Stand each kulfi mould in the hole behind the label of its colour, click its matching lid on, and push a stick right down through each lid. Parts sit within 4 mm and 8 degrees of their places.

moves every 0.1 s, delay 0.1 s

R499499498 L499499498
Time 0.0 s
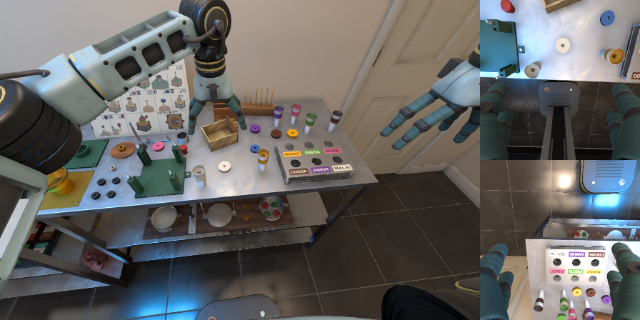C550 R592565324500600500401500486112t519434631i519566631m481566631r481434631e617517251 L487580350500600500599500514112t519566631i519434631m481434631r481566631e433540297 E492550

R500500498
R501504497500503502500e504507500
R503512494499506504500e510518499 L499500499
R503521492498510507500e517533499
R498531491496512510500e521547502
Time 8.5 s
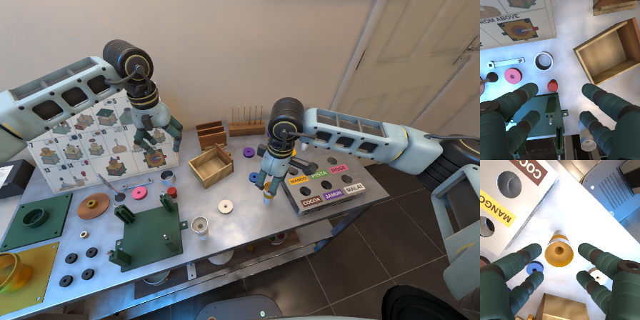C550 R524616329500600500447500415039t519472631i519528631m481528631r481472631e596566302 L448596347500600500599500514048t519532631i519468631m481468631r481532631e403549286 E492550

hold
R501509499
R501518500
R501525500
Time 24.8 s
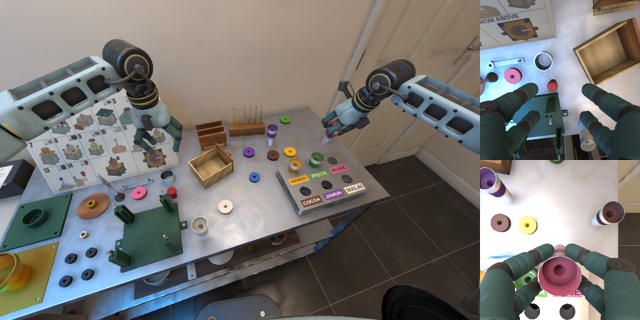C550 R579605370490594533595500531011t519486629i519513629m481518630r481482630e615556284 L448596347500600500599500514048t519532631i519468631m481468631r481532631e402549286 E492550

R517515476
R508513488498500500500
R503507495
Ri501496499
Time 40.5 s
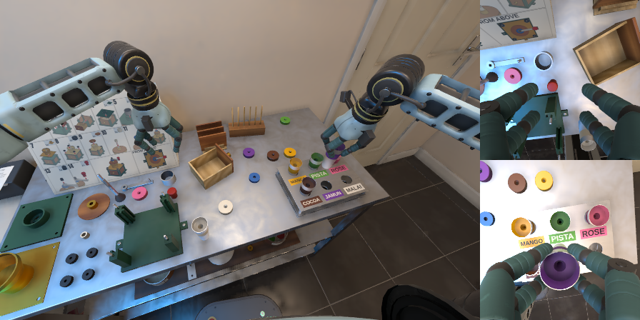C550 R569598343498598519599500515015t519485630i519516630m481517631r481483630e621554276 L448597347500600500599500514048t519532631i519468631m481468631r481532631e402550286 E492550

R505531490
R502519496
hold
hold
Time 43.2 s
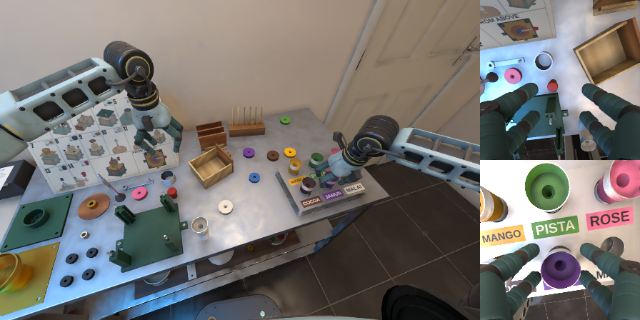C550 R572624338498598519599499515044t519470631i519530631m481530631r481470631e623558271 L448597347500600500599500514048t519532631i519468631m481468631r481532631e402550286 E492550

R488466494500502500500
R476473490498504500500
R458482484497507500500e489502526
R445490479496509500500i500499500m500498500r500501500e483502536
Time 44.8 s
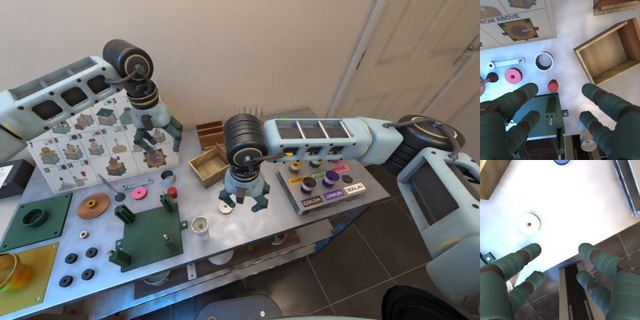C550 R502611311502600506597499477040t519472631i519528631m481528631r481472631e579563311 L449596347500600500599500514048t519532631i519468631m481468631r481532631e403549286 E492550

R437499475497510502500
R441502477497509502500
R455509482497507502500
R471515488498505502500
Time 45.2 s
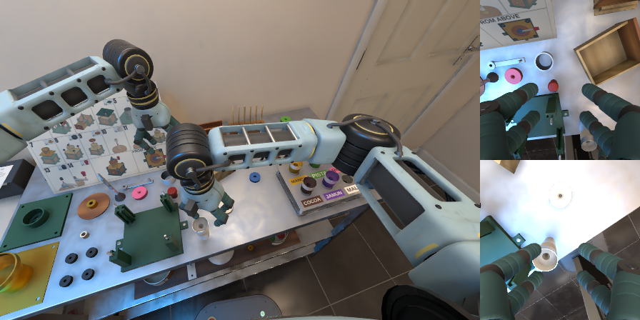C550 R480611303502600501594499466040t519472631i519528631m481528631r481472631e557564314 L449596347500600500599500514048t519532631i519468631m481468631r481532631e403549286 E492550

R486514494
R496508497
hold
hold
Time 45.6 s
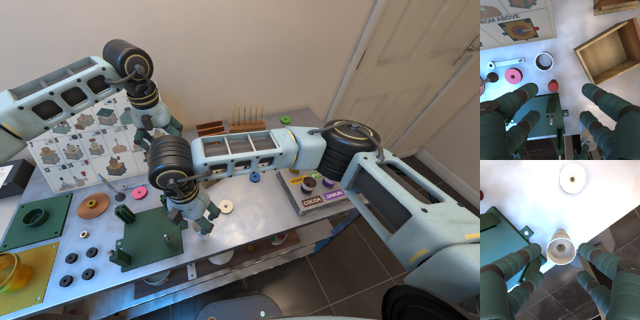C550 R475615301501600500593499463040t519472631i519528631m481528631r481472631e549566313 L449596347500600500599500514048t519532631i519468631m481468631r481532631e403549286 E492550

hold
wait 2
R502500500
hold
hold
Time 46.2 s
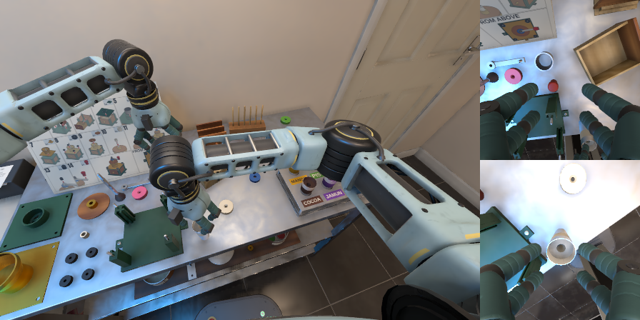C550 R475615301500600500593500463040t519472631i519528631m481528631r481472631e550566313 L449596347500600500599500514048t519532631i519468631m481468631r481532631e403549286 E492550

hold
R503509500
R503519500
R503526500
R502527500t500506500i500493500m500494500r500506500
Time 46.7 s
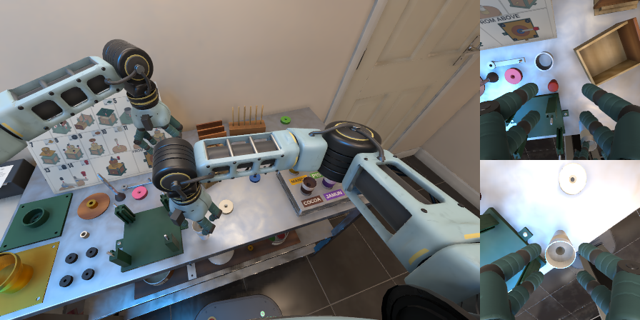C550 R475618301500600500593500463040t519472631i519528631m481528631r481472631e551567313 L449596347500600500599500514048t519532631i519468631m481468631r481532631e403549286 E492550

R501519500t500512500i500487500m500488500r500512500
R501512499t500512500i500487500m500488500r500512500
Rt500502499i500497499m500497499r500503499
Rt500503498i500494497m500493497r500507497
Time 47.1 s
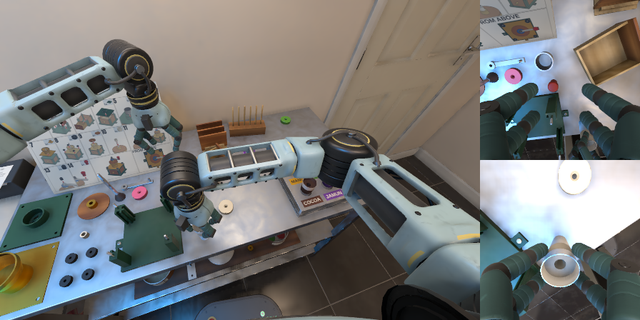C550 R475625301500600500593500463021t519481631i519519632m481520631r481480631e551570312 L449596347500600500599500514048t519532631i519468631m481468631r481532631e403549286 E492550

Rt500506497i500488495m500488495r500512495
Rt500510497i500485494m500485494r500515494
Rm500487495
Rm500488496
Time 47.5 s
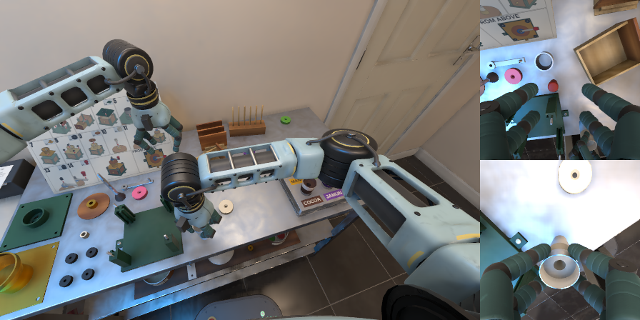C550 R475626301500600500593500463017t519483630i519516630m481516630r481483630e551571312 L449596347500600500599500514048t519532631i519468631m481468631r481532631e403549286 E492550

R502490500
R504474500r500512496
R511458503500500501500
R522448506
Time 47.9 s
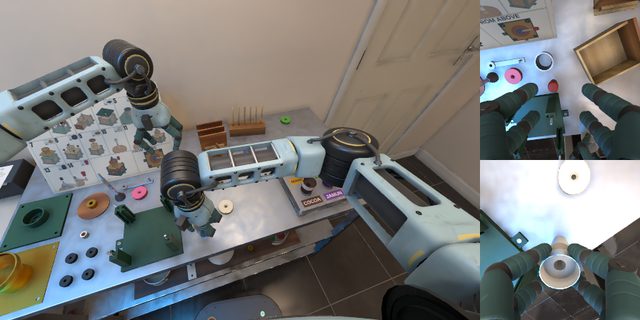C550 R476623302500600500593500463016t519484630i519516630m481516630r481483630e551569312 L449596347500600500599500514048t519532631i519468631m481468631r481532631e403549286 E492550

R534448511
R546454515
R555464519e552478499
R561472521e561476494
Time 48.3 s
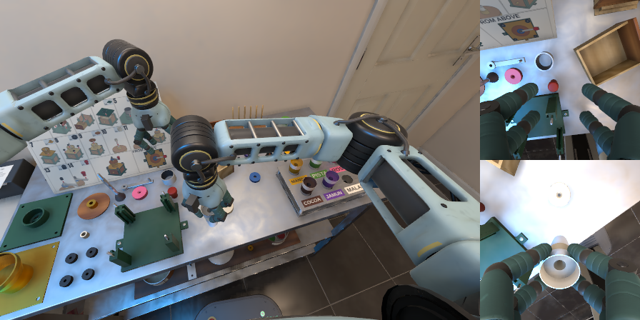C550 R485606305499600500593501463016t519484630i519516630m481516630r481483630e561562314 L449596347500600500599500514048t519532631i519468631m481468631r481532631e403549286 E492550

R564479522e564481488
R566485522e563488482
R566490522
R566494523
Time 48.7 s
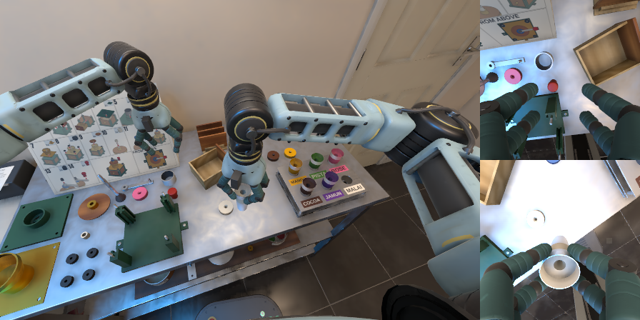C550 R506599312499600500593501463016t519484630i519516630m481516630r481483630e582557311 L449597347500600500599500514048t519532631i519468631m481468631r481532631e403550286 E492550

R567496523
R567497523
R567498523
R567498523
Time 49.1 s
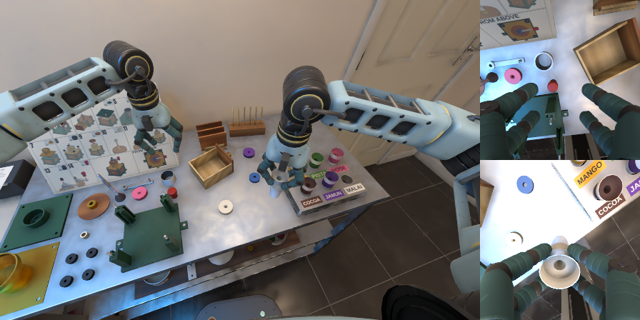C550 R528597320499600500593501463016t519484630i519516630m481516630r481483630e601556300 L448597347500600500599500514048t519532631i519468631m481468631r481532631e402550286 E492550

R567498523
R567498523
R566498523
R566498523
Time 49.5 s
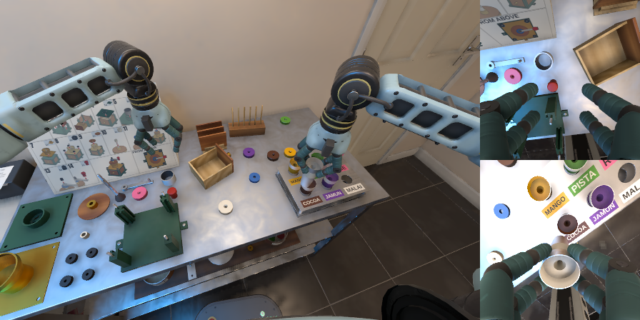C550 R550596329499600500593501463016t519484630i519516630m481516630r481483630e614555287 L448597347500600500599500514048t519532631i519468631m481468631r481532631e402550286 E492550

R566500522
R566503522
R564510522
R559519520
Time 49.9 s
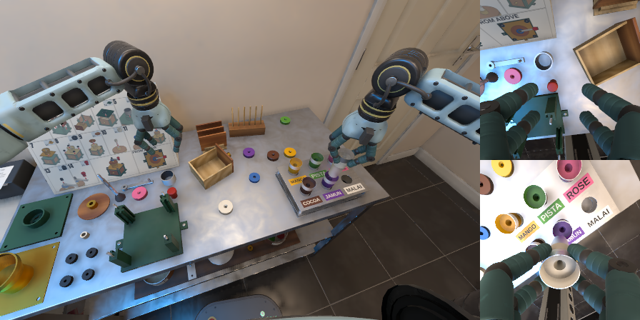C550 R573596337499600500593501463016t519484630i519516630m481516630r481483630e620554277 L448597347500600500599500514048t519532631i519468631m481468631r481532631e402550286 E492550

R547528516
R530535510
R515531504
R506520500
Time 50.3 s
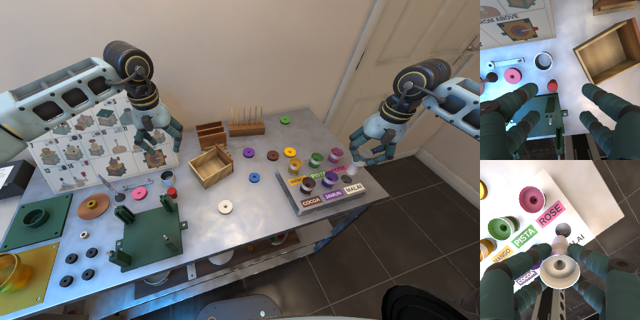C550 R589604343499600500593501463016t519484630i519516630m481516630r481483630e621555273 L448597347500600500599500514048t519532631i519468631m481468631r481532631e402550286 E492550

hold
R500501499
hold
hold
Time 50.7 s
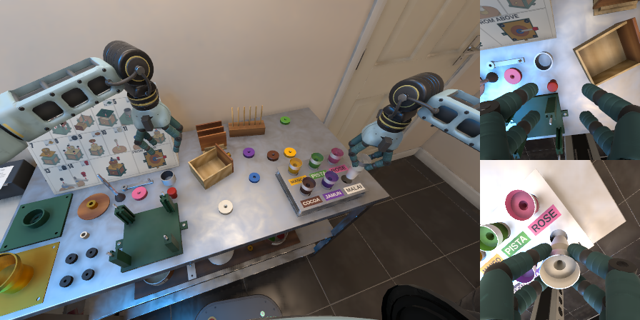C550 R591610343499600500593501463016t519484630i519516630m481516630r481483630e622556273 L448597347500600500599500514048t519532631i519468631m481468631r481532631e402550286 E492550

hold
hold
R498499498
R497498498
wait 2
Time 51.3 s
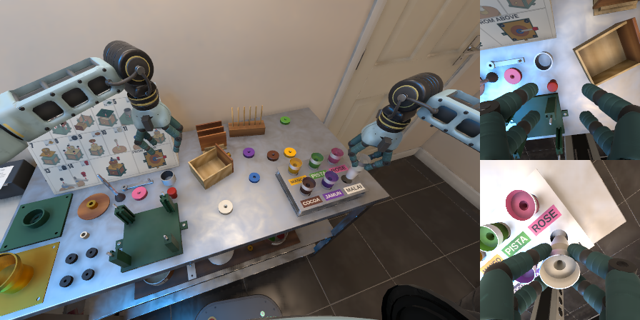C550 R591610343499600500593501463016t519484630i519516630m481516630r481483630e622556273 L448597347500600500599500514048t519532631i519468631m481468631r481532631e402550286 E492550

hold
R499514499
R498529500
R498540500
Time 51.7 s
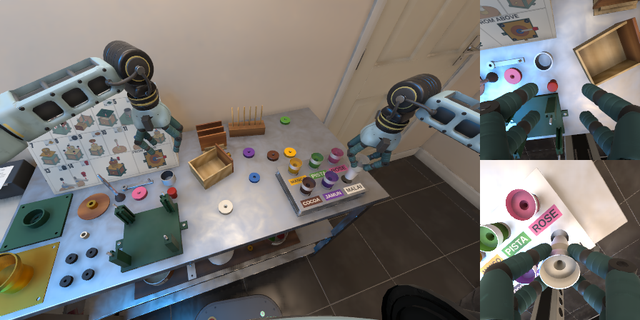C550 R591612343499600500593501463016t519484630i519516630m481516630r481483630e622556273 L448597347500600500599500514048t519532631i519468631m481468631r481532631e402550286 E492550

R499539500t499506498i501491497m501491497r501509497
R499527499t500502499i500497499m500497499r500503499
Rt500499500i500501500m500501500r500499500
R499503498t500497500i500503500m500503500r500497500
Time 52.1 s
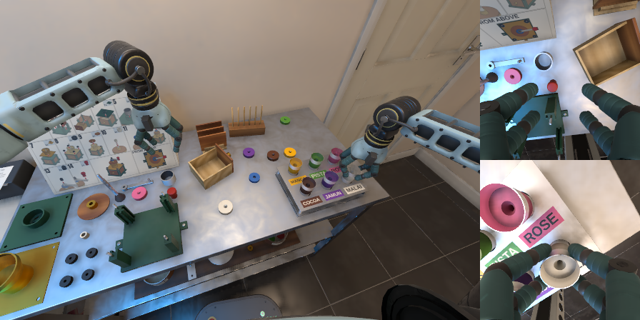C550 R590624344499600500593500463018t519483630i519517630m481517630r481483630e621559274 L448597347500600500599500514048t519532631i519468631m481468631r481532631e402550286 E492550

Rt500495500i500505500m500505500r500495500
R499499499t500490500i500510500m500510500r500490500
Rt499491501i500510501m500509501r500490501
Rt499494501i500507501r500494501
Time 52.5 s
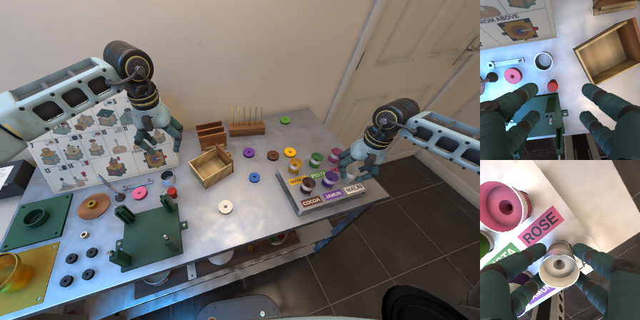C550 R590624344499600500593501463032t519476630i519523630m481524630r481476630e621559274 L448597347500600500599500514048t519532631i519468631m481468631r481532631e402550286 E492550

hold
R499491499i500501500
R499477498
R493466497t500496500i500504500m500504500r500496500
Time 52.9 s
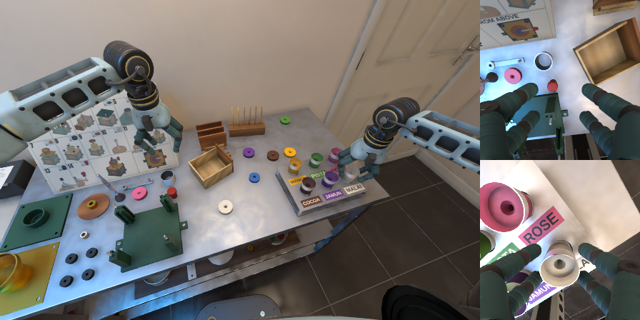C550 R590623344499600500593501463040t518472631i519528631m481528631r481472631e621559274 L448597347500600500599500514048t519532631i519468631m481468631r481532631e402550286 E492550

R483464495
R468470493
R453481490500500499500m500502500
R441490488
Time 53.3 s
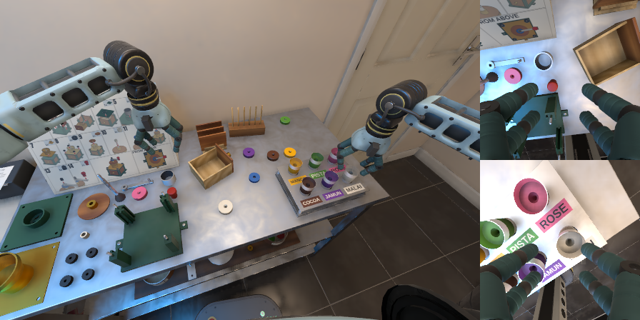C550 R584612342500600500593501463047t518468631i519531631m481531631r481469631e621557274 L448597347500600500599500514048t519532631i519468631m481468631r481532631e402550286 E492550

R436497486e486503526
R434501486
R435502486
R434502486
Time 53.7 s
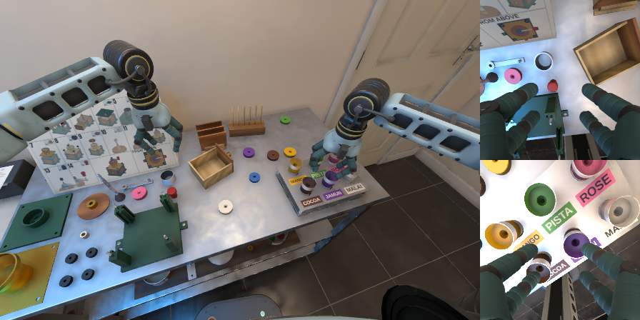C550 R563611338501600501593499463047t518468631i519532631m481532631r481468631e617558282 L448596347500600500599500514048t519532631i519468631m481468631r481532631e402549286 E492550

R434502486
R434502486
R434503485
R435503486
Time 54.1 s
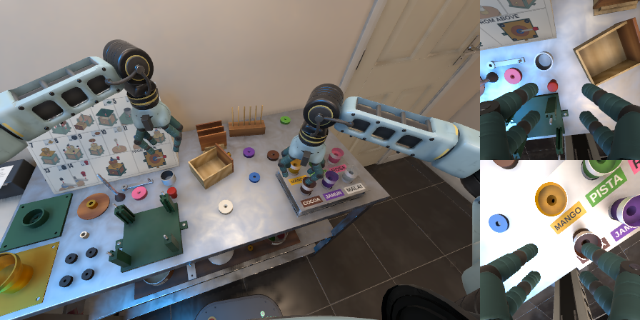C550 R540612334501600500593499463047t518468631i519532631m481532631r481468631e607561294 L448596347500600500599500514048t519532631i519468631m481468631r481532631e402549286 E492550

R435503485
R435504486
R435507486
R437512486
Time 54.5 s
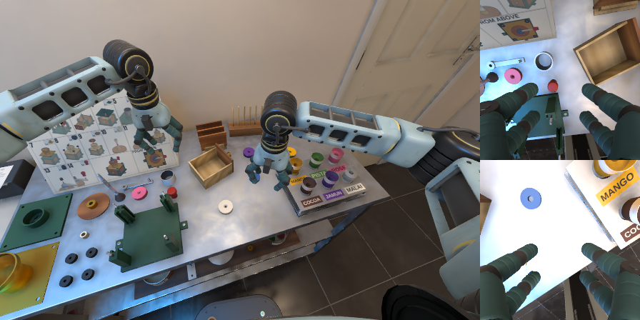C550 R518613329501600500593499463047t518468631i519532631m481532631r481468631e592564305 L448596347500600500599500514048t519532631i519468631m481468631r481532631e403549286 E492550

R438518486
R444526488
R451536489
R464543492
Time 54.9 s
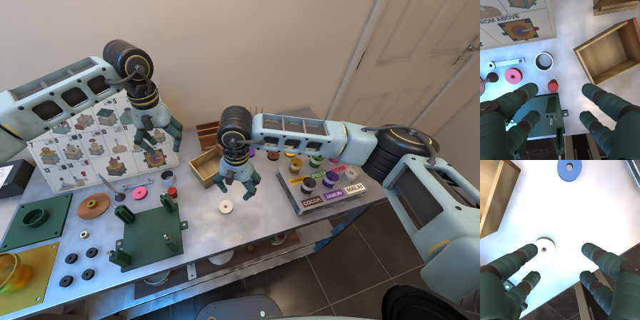C550 R497620325501600500593499463048t518468631i519532631m481532631r481468631e574568311 L449596347500600500599500514048t519532631i519468631m481468631r481532631e403549286 E492550

R479544495
R491535498
R499521499
hold
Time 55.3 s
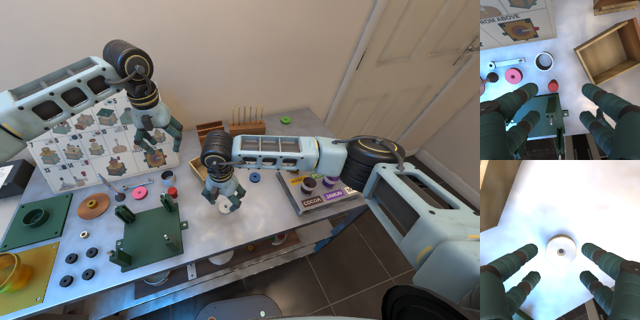C550 R490634324501600500593499463048t518468631i519532631m481532631r481468631e565574311 L449596347500600500599500514048t519532631i519468631m481468631r481532631e403549286 E492550

hold
hold
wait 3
R502500500
hold
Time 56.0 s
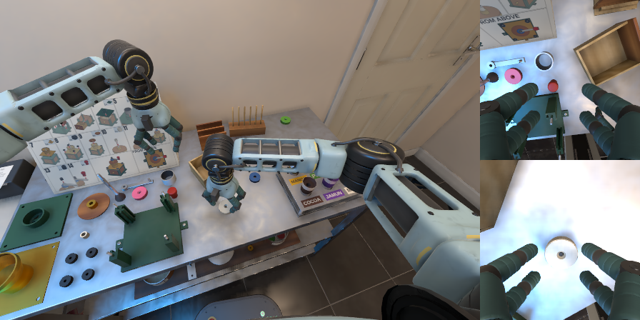C550 R490635324500600500593500463048t518468631i519532631m481532631r481468631e565575311 L449596347500600500599500514048t519532631i519468631m481468631r481532631e403549286 E492550

hold
hold
R501506498
R501513497
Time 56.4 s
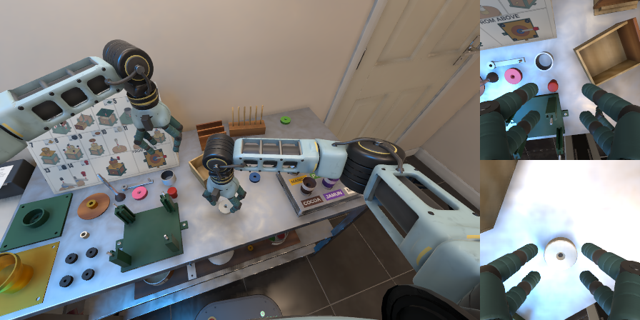C550 R490635324500600500593500463048t518468631i519532631m481532631r481468631e565575311 L449596347500600500599500514048t519532631i519468631m481468631r481532631e403549286 E492550

R501518497
R501518498t500506500i500494500m500494500r500506500
R501513498t500503500i500496500m500496500r500504500
R501508499t500511498i500482496m500483496r500518496
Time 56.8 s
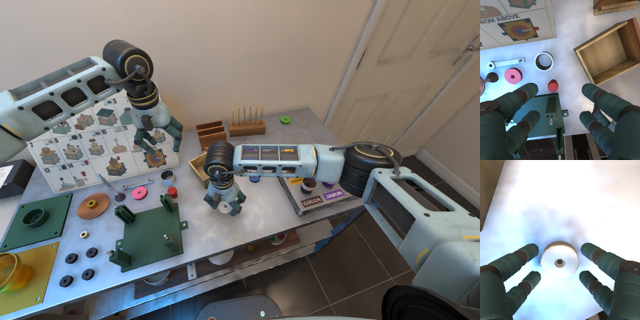C550 R490641324500600500593500463043t518470631i519530631m481530631r481470631e565577310 L449596347500600500599500514048t519532631i519468631m481468631r481532631e403549286 E492550

Rt500505500i500495500m500495500r500505500
Rt500504500i500496500m500496500r500504500
Rt500505499i500491498m500492498r500509498
Rt500516494i500474490m500475490r500525490
